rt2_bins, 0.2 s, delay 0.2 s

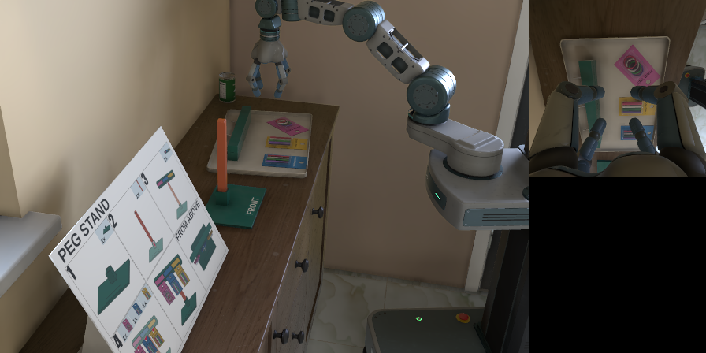R 589 -388 148, 0 0 -100, -57 82 0, 66, tips 0 -42 157, 42 0 157, 0 43 158, -43 0 157. Base. Camera 717 1567 931, -5 -87 -49, -100 5 2

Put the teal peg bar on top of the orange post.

0 128 128 128 128 128 128 150 128 128 128 128 128 128 128 128 128 128 128 128 156 128 128
